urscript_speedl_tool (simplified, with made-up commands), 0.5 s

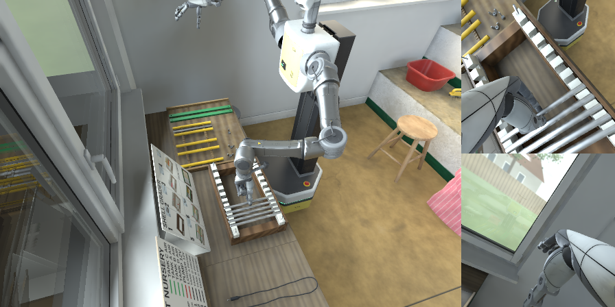R -230 608 1559, -41 90 -12, -90 -43 -11, 104, tips 9 -10 133, 25 112 135, 7 113 135, -11 113 131. L 86 1023 675, 18 75 -63, 23 -66 -72, 1, tips 17 -38 134, 17 -64 136, 7 -48 68, -11 -47 60. Base. Camera 1101, 0 73 69, 100 0 0

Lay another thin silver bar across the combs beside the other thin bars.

right: speedl(in_tool([0.000, 0.000, 0.000, 0.00, 0.00, 0.00]), a=5)
right: rq_move(0)
right: set_thumb([0.000, 0.000, 0.000])
right: set_index([0.000, 0.000, 0.000])
right: set_middle([0.000, 0.000, 0.000])
right: set_ring([0.000, 0.000, 0.000])
left: speedl(in_tool([0.000, 0.000, 0.000, 0.00, 0.00, 0.00]), a=5)
left: rq_move(234)
left: set_thumb([-0.002, 0.010, 0.000])
left: set_index([-0.002, -0.010, 0.000])
left: set_middle([0.000, 0.000, 0.000])
left: set_ring([0.000, 0.000, 0.000])
set_base([0.000, 0.000, 0.000])
